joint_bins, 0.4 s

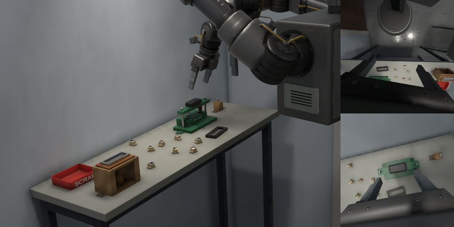R joints 106 -1 -105 77 -70 -2 -24, 632 12 172, 37 8 -93, 21 -98 0, 86. L joints 130 18 -85 141 -68 37 -138, 298 108 292, 0 0 -100, 0 100 0, 110. Torso joints 740. Camera -863 1384 712, 74 -60 -31, -65 -76 -7

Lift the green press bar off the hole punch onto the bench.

127 127 127 127 129 128 127 199 128 128 128 128 128 128 128 255 128
